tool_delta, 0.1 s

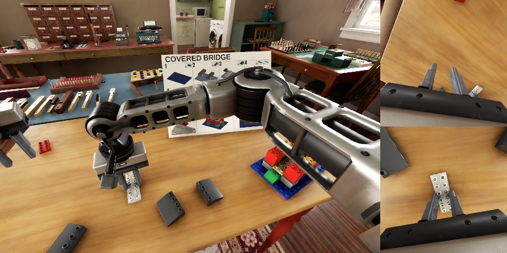R -162 388 246, -1 100 0, -92 -1 -38, 25. L -405 283 247, 0 100 0, 77 0 64, 33. Base. Camera 406, 0 61 79, 100 0 0

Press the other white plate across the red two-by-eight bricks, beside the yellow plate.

R504489486500500500490 L500500500 B500500500
